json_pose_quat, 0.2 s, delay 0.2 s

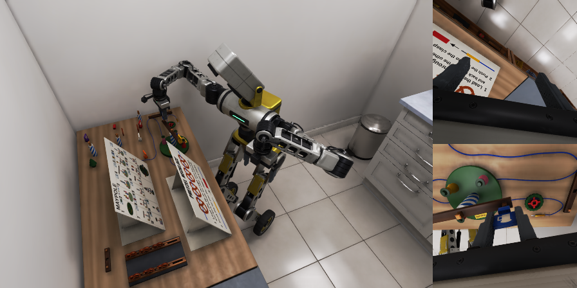R 252 -422 176, -1 -2 -100, -22 -98 2, 33. L 299 260 314, 0 0 -100, 0 100 0, 110. Base. Camera 891 604 1147, -50 -48 -72, -69 72 -1
{"right": {"position": [0.252, -0.422, 0.176], "rotation": [0.011, 0.994, -0.109, -0.004], "gripper": 0.033}, "left": {"position": [0.299, 0.260, 0.314], "rotation": [0.000, -0.001, 1.000, 0.000], "gripper": 0.110}, "base": [0.000, 0.000, 0.000]}

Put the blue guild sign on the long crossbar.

{"right": {"position": [0.255, -0.422, 0.162], "rotation": [0.012, 0.994, -0.111, -0.003], "gripper": 0.023}}
